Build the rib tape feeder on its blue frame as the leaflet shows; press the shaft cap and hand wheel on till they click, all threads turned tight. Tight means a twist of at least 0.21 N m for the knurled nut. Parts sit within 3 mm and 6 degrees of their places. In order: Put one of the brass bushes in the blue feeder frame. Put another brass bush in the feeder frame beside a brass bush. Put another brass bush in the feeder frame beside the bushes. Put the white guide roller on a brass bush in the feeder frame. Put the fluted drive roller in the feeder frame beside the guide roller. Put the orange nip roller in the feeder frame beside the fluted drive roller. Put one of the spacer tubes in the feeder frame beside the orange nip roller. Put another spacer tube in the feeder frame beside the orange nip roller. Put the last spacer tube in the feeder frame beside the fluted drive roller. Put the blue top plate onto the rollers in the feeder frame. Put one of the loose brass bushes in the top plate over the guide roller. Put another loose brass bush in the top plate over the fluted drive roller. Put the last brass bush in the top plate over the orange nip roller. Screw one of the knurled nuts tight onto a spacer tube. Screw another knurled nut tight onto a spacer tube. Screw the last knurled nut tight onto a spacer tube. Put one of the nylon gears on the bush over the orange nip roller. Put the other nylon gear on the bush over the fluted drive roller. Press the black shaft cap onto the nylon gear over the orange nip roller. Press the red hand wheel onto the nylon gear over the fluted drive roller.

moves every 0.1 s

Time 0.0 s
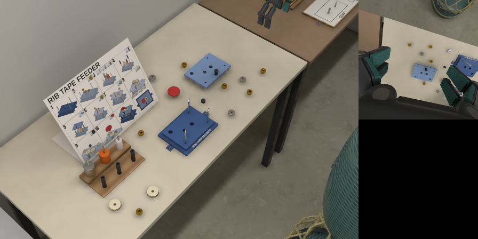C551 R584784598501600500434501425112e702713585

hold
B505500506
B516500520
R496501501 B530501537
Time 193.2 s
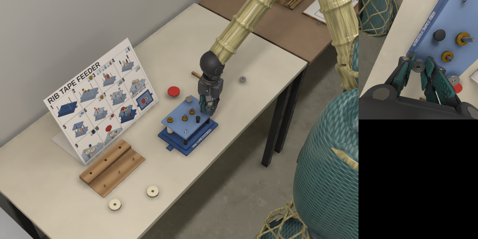C551 R524842538501600500409501541024e600702579

hold
hold
hold
R500499499500499500512
R500499499500496500500
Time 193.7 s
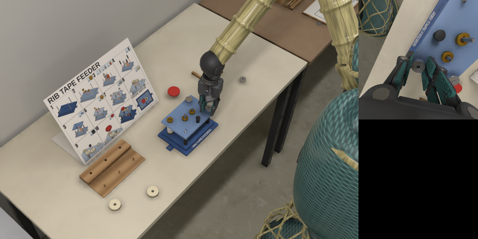C551 R524842538501600500408501540036e601702579

R500500498500492500500
R500500499500485500500
R500500500500476500500e503513518
R500500500500464500500e504521527
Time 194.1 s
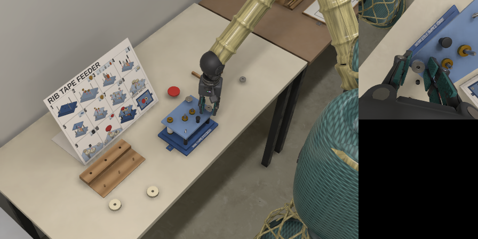C551 R524842538501600501402501519036e601705583

R500500500500453500500
R500500500500449500500e504526530
R500500499500448500500
R500500500500448500500e504526525
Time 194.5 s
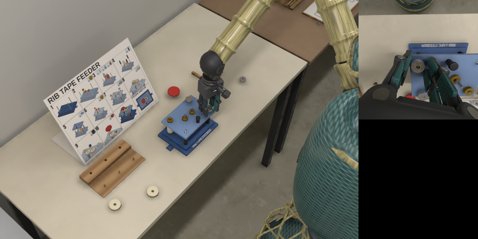C551 R524842538501600501421501439036e603715596

R500500500500448500500
R500500499500449500500e502524521
R500500499500448500500
R500501500500448500500e502522517
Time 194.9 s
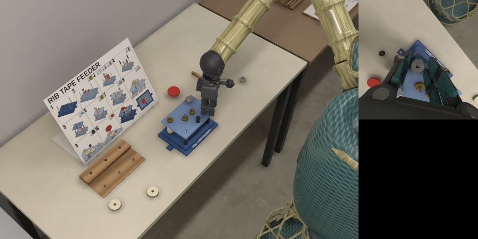C551 R524842538501600501488501401036e604726605

R500500500500448500500
R500500500500448500500e502520514
R500500499500448500500
R500501500500448500500e501519512
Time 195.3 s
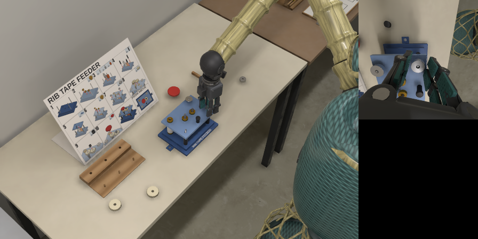C551 R524842538501600501553500416036e605734611

R500500500500448500500
R500500500500448500500e501518511
R500499499500447500500
R500500499500448500500e501516509
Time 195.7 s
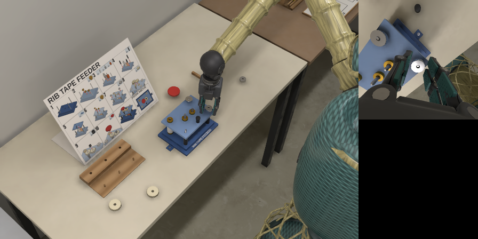C551 R524842538501600501598499479036e605741615

R500500500500448501500
R500501500500448500500e501516508
R500500500500448500500
R499500499500447500500e500514507
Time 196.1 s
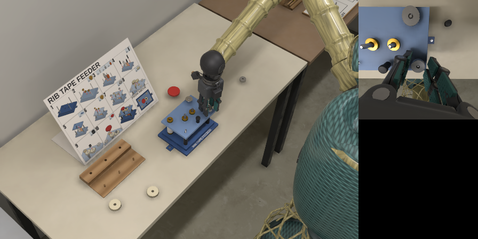C551 R524842538501600501578499563036e605748618

R500500499500448500500
R500500500500449500500e501513506
R500500500500448500500
R500500500500447500500e500513505
